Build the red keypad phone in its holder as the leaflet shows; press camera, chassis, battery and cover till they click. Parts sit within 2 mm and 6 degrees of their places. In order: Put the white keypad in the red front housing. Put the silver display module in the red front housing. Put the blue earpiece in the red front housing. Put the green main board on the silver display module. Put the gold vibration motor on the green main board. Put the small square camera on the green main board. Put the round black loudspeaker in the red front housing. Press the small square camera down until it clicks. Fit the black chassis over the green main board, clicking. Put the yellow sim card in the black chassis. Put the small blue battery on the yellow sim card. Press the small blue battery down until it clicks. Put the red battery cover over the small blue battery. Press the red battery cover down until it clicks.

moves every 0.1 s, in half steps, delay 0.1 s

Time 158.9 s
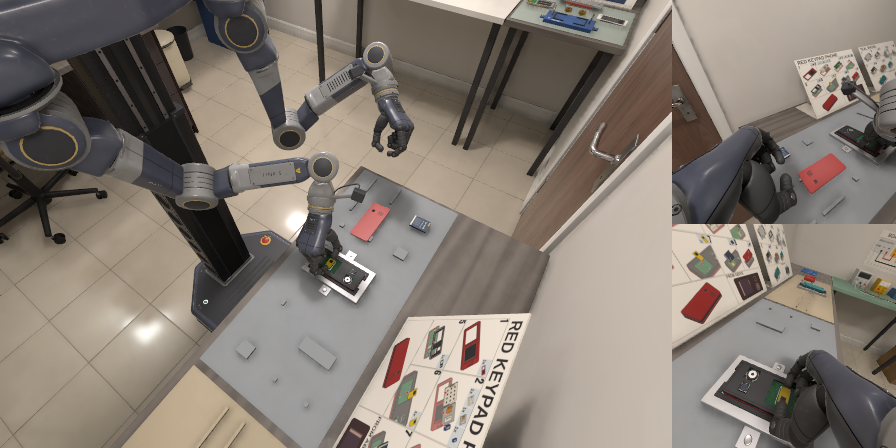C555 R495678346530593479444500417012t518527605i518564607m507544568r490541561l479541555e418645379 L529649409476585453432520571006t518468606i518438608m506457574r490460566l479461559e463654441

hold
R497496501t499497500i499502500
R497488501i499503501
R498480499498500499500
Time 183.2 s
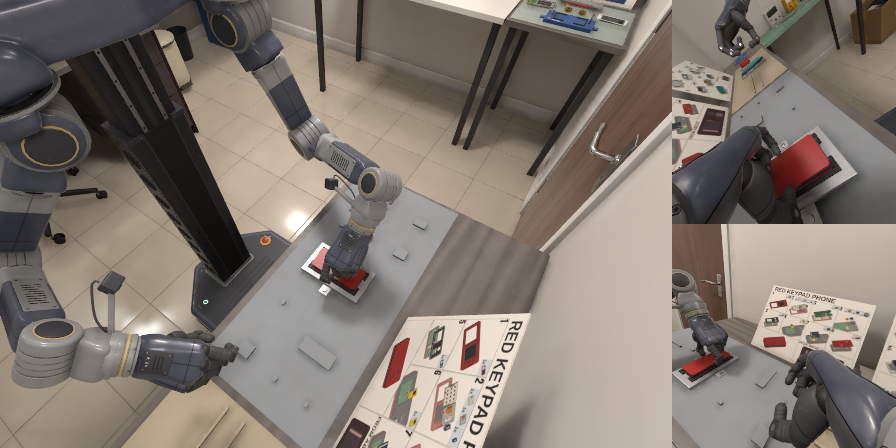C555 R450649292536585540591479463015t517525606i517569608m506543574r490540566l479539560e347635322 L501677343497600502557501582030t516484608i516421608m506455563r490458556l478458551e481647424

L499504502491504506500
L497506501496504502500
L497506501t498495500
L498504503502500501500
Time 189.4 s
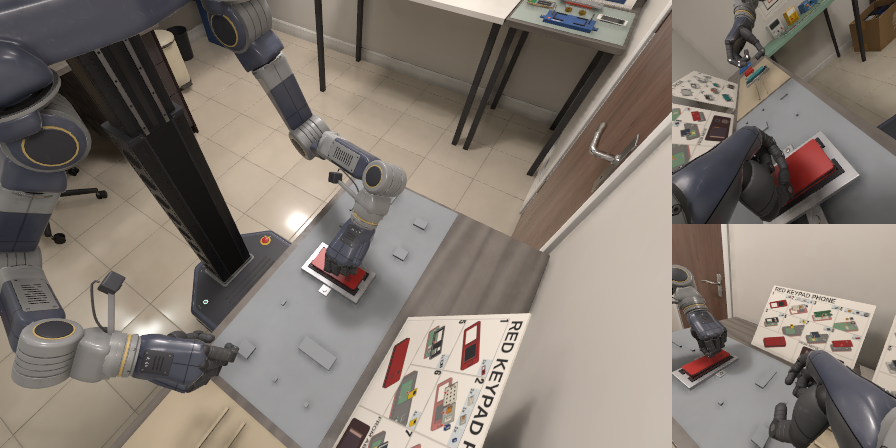C555 R450649292536585540591479463015t517525606i517569608m506543574r490540566l479539560e347635322 L501674343495600497559505581000t518461606i520449608m506456570r490459562l479461556e482647424

L497508501503498492500i500501499
L498510503501500496500
L498514503
L499516502
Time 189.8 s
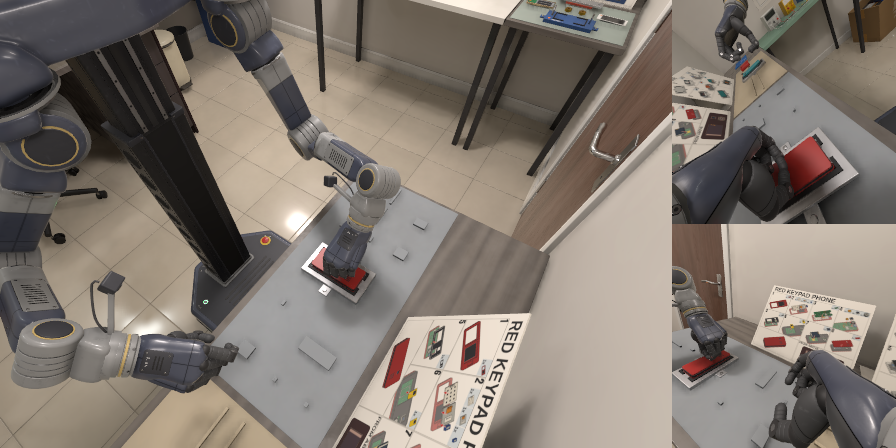C555 R450649292536585540591479463015t517525606i517569608m506543574r490540566l479539560e347635322 L501676343500600499559501581000t517461606i519449608m506456569r490459560l479460555e481647424

L499516502
L501514503
L501518503t502490494i502509495
L499514502t503481488i504516489m500500499l500499499
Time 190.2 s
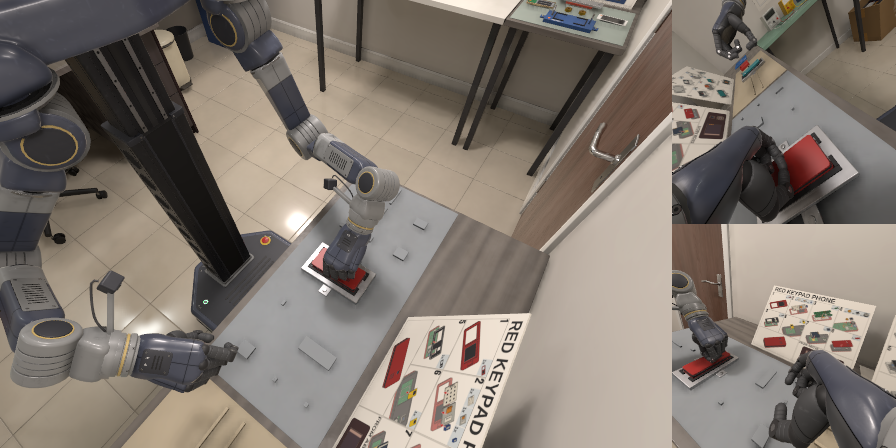C555 R450649292536585540591479463015t517525606i517569608m506543574r490540566l479539560e347635322 L500678343500600498559502581000t517461605i520450606m506456569r490459560l479460555e480648424

L497508501t504476484i505520485m500500497r500499498l500499498
L502506501r500499497
L504506505t504477484m500500497l501499498
L504508508i505520484m500499498r500499497l500499498
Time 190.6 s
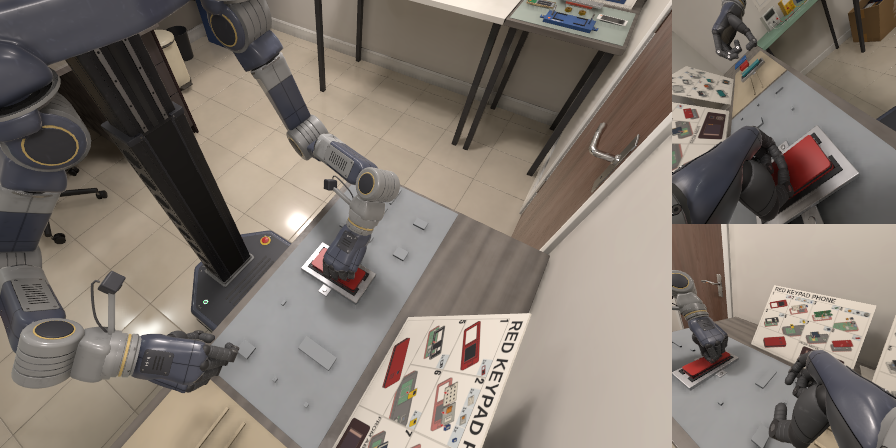C555 R450649292536585540591479463015t517525606i517569608m506543574r490540566l479539560e347635322 L500678343499600499559502581000t517459605i520450606m506456566r490458558l478459553e480647424

L503508509m500499498l500499498
L502510508m500499498
L497510505
L496510502
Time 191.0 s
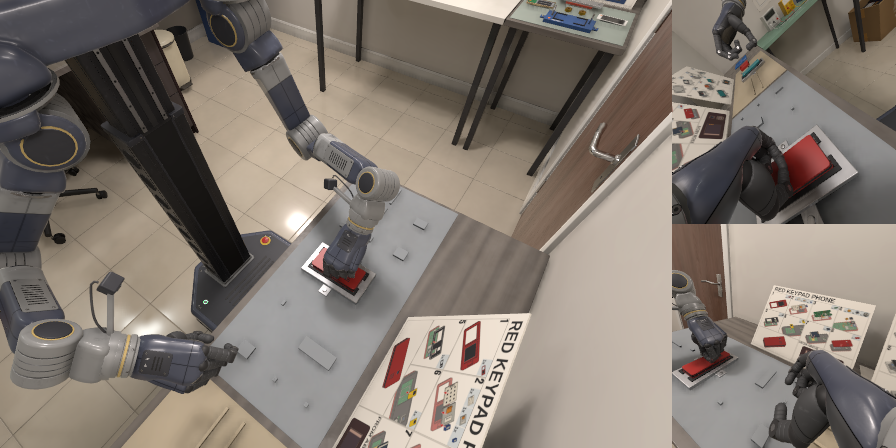C555 R450649292536585540591479463015t517525606i517569608m506543574r490540566l479539560e347635322 L500678343499600498559502581000t517459605i519450607m506455563r490457556l478458551e480648425

L498512499t503481487i504517487m500499498r500499498l500499498
L500514500t502486490i503513490m500499497
L503516502t502485490i503514490r500499498
L504516505t504478484i505520484m500500499
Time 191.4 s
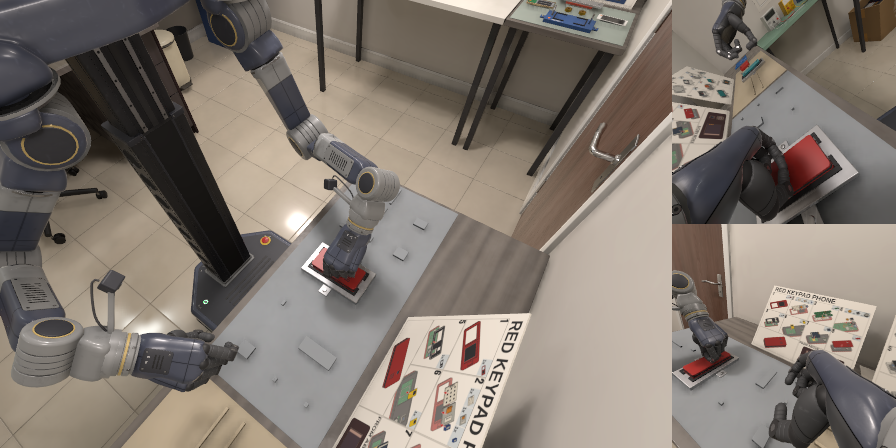C555 R450649293536585540591479463015t517525606i517569608m506543574r490540566l479539560e347635322 L500678343499600498559502581000t518460605i520450606m506454561r490456554l478457550e480647424

L503518509m500500501r500500501l501501501
L502520508t504477484m500500502
L501522506
L499514504
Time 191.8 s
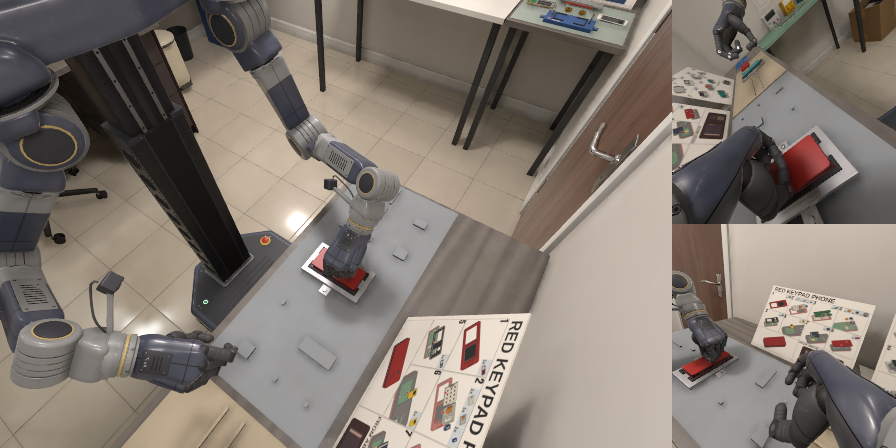C555 R450649292536585540591479463015t517525606i517569608m506543574r490540566l479539560e347635322 L500678343499600498559502581000t518460605i520450606m506454561r490457555l478458550e480648425

L499504504
L499496504
L501486503m500501501
L501474503
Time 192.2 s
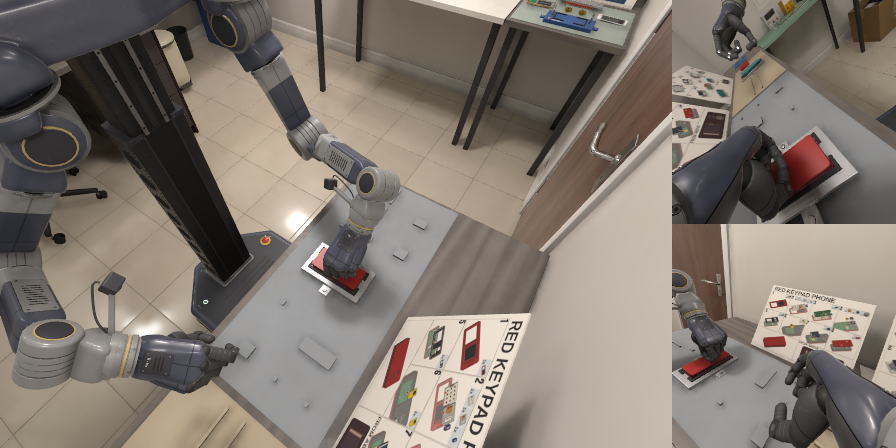C555 R451649292535585540591479463015t517525606i517569608m506543574r490540566l479539560e347635322 L501677343499600499559501581000t517459606i519450607m506454562r490457555l478458550e480648424

L498468503
L498480503
hold
Lt504479484i505519484m500499499
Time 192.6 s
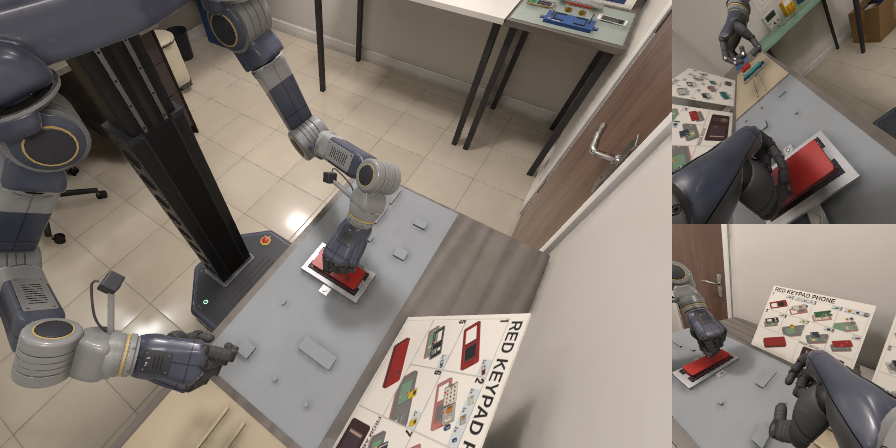C555 R450649292536585540591479463015t517525606i517569608m506543574r490540566l479539560e347635322 L500673343500600499559501581000t517459606i519450607m506455563r490457555l478458550e481647424

Lt503483488i504515488m500499497r499499498l500499498
L501496503t502486490i503512490m500500498l500500499
L501484506499496502500t501495496i501503496m500501501r500501501l500501501
L502470511499490504500t498514502i498484502m500502509r500503506l501502505
L504464522499482509500t497526503i497473503m500502511r500503508l501503506
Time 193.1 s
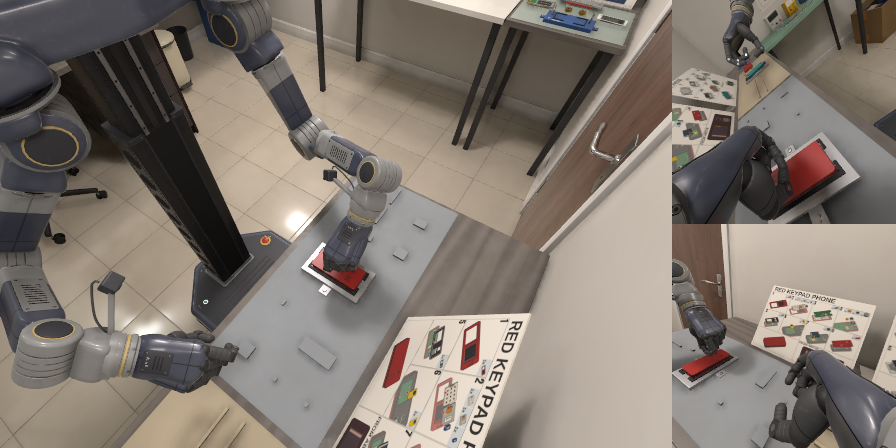C555 R450649292536585540591479463015t517525606i517569608m506543574r490540566l479539560e347635322 L501670344499600499557502582000t517459605i519449606m507455562r490457555l478458550e481647424

L507460536498474511500t497527504i496472504m500501508l501502508
L510460548497470512500t500518502i498482501m500500506
L512462557495470514500t500507500r500500502
L513466562495470514500t501502499i500498499r500500502
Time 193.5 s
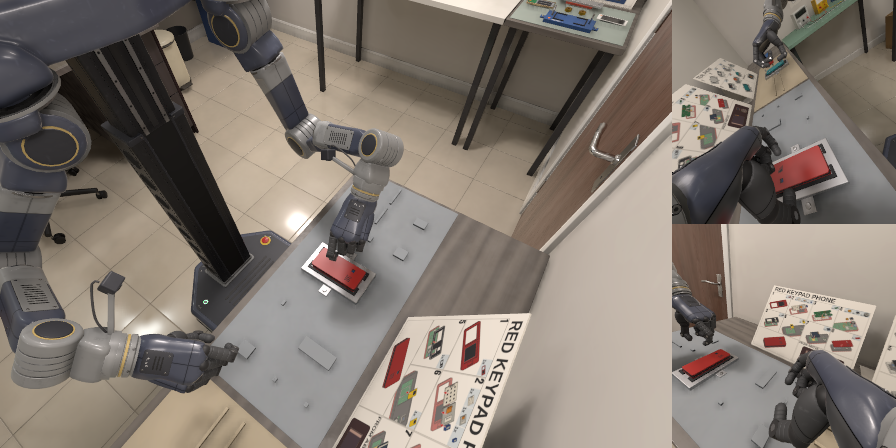C555 R450649292536585540591479463015t517525606i517569608m506543574r490540566l479539560e347635322 L502663350492600496542507591031t515485609i516421610m507457572r490459562l478461558e479649427

L514468565495468514500
L514472568494470513500i500501500r500500502
L514476568494472513500r500500502
L512480564495474511500t500499500
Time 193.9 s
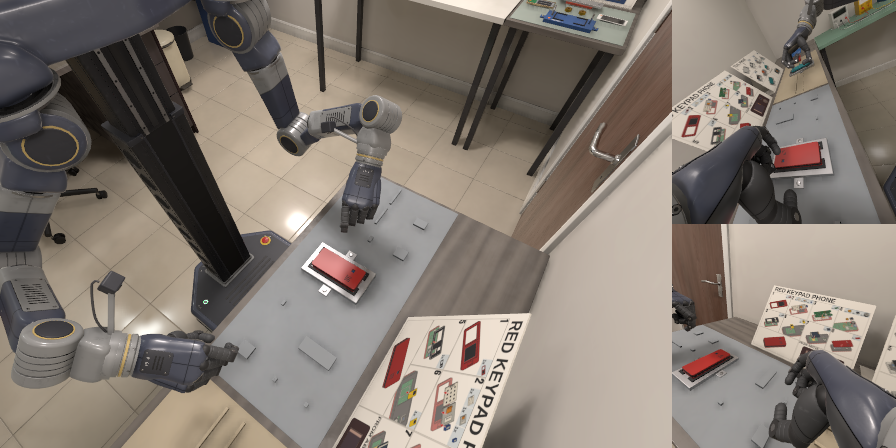C555 R450649292536585540591479463015t517525606i517569608m506543574r490540566l479539560e347635322 L506655366483598487515515598033t516487608i516419609m507457574r490459565l478461559e472652433

L510484556494476508500i500501500
L508490544495480507500
L505494535497486505500
L504496519
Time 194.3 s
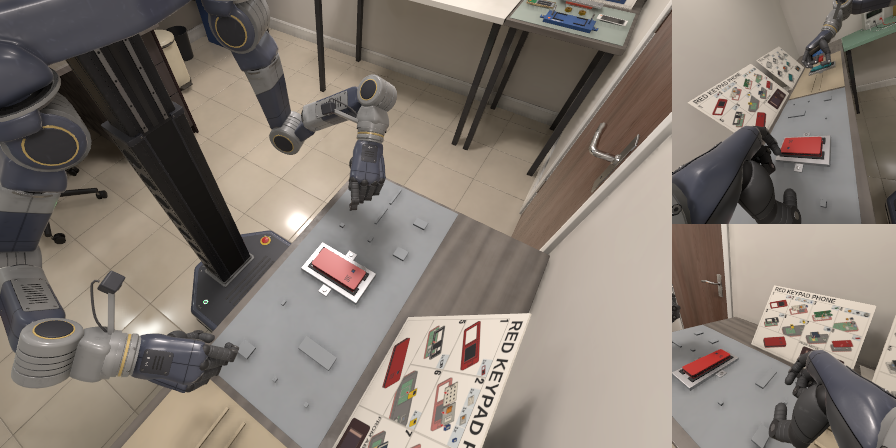C555 R450649292536585540591479463015t517525606i517569608m506543574r490540566l479539560e347635322 L508652376479596480497520598032t516486608i516420609m507457574r490459566l479461559e466654436

L500500507499498502500
L499500502
hold
hold
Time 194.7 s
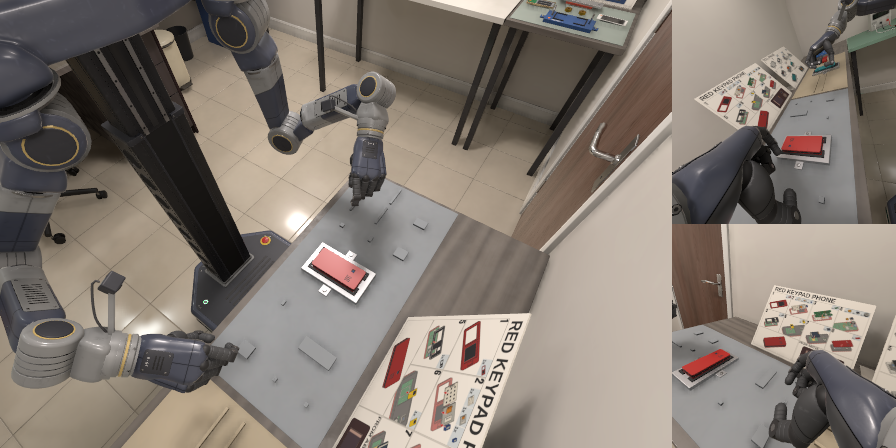C555 R450649292535585540591479463015t517525606i517569608m506543574r490540566l479539560e347635322 L508652378479595479495521598032t516486608i516420609m507457574r490459566l479461559e464654437

hold
hold
hold
hold
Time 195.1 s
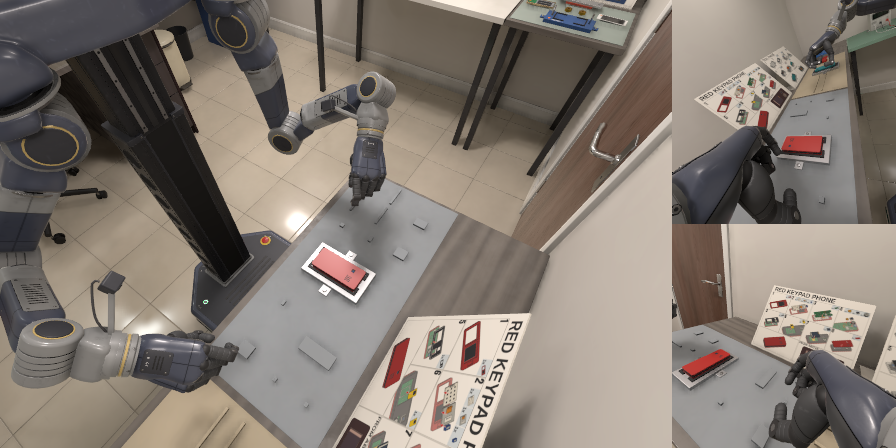C555 R450649292535585540591479463015t517525606i517569608m506543574r490540566l479539560e347635322 L508652378479595479495520598032t516486608i516420609m507457574r490459566l479461559e464654437

hold
hold
hold
hold
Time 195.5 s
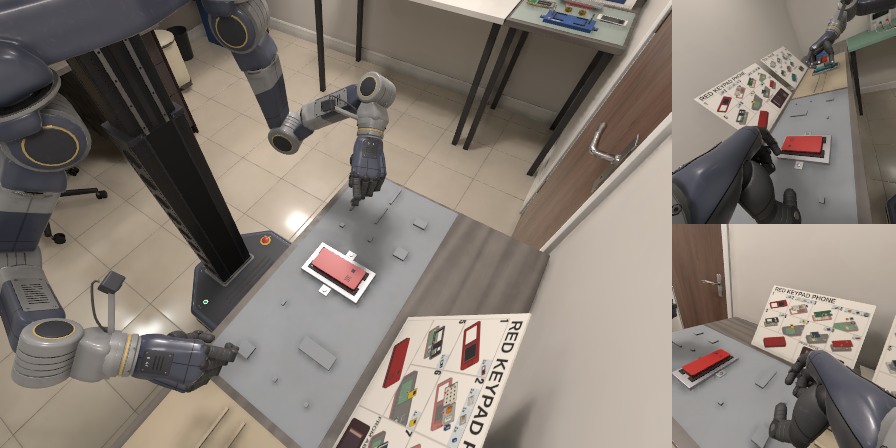C555 R450649292535585540591479463015t517525606i517569608m506543574r490540566l479539560e347635322 L508652378479595479495520598032t516486608i516420609m507457574r490459566l479461559e464654437

done
